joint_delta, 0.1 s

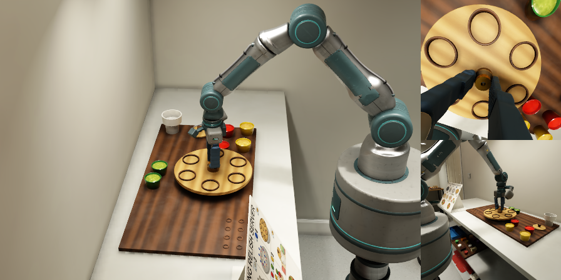R joints 2 37 101 -5 42 165, 591 -38 955, 0 -6 -100, 29 -96 6, 32. Torso joints 230. Base. Camera 414 1546 2026, 10 -84 -53, -99 -11 0

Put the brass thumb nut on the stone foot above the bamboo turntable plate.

R499502500500499500512 B500500500
